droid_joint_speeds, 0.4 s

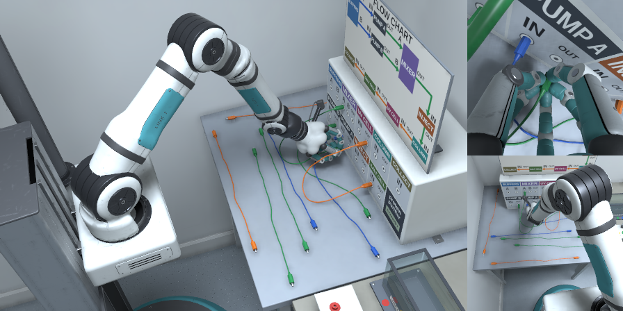R joints -23 49 107 52 -25 81, 694 175 55, 70 -7 -71, -33 -92 -22, 10, tips 0 -13 145, 17 -6 146, 7 10 144, -7 12 145, -13 -5 145. Torso joints 714. Camera 163 -771 1170, 16 68 -72, 94 -33 -10

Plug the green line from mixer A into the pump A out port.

[0.02, 0.02, -0.04, -0.01, 0.03, -0.06, 1.00, 0.000, 0.000, 0.000, 0.000, 0.000, 0.000, 0.000, 0.000, 0.000, 0.000, 0.000, 0.000, 0.000, 0.000, 0.000, 0.000]
